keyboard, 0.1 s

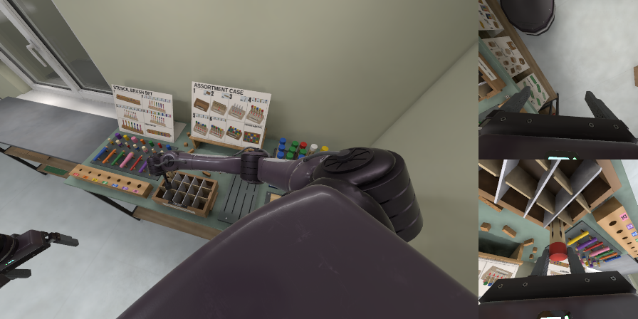R -349 669 433, -28 82 50, -87 0 -49, 35. L -554 565 47, 0 100 0, -76 0 -65, 110. Base. Head -41 54. Camera 1632, 0 81 58, 100 0 0

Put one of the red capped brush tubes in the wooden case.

R> f10 x4
